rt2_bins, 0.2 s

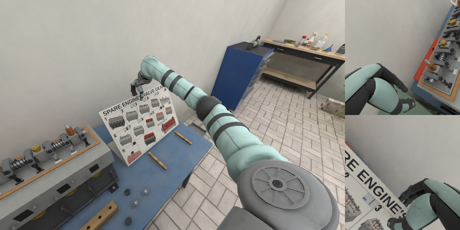R 681 -300 956, -8 -2 -100, 97 21 -8, 31, tips 13 17 104, 18 61 105, 4 60 105. L 462 331 1071, 0 0 -100, -98 21 0, 8, tips 13 -25 105, 13 -54 106, 5 -36 62. Base. Head -39 34. Camera 149 -55 1344, 55 -52 -65, -62 -78 10

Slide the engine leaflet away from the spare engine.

0 128 128 128 128 128 128 182 128 129 128 128 126 128 128 126 128 128 128 128 128 128 128 231 128 128 128 128 128 128 128 128 128 128 128 128 128 128
